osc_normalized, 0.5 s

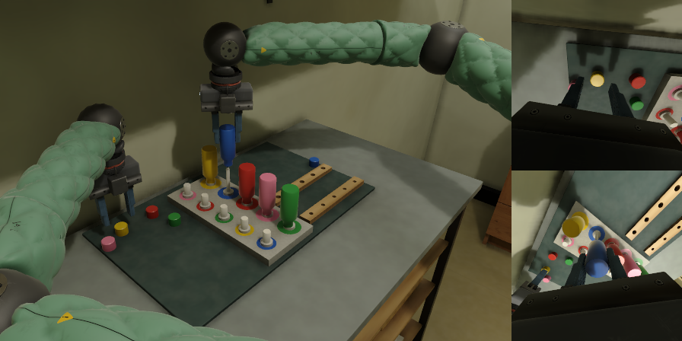R 861 -79 180, 0 0 -100, -64 -77 0, 36. L 941 174 57, 0 0 -100, -15 -99 0, 46. Base. Camera 236 523 610, 57 -64 -51, -74 -67 1

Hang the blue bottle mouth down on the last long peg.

[0.003, 0.001, -0.316, 0.000, 0.000, 0.000, 0.39, -0.006, -0.005, -0.134, 0.000, 0.000, 0.000, 0.16, 0.000, 0.000, 0.000]
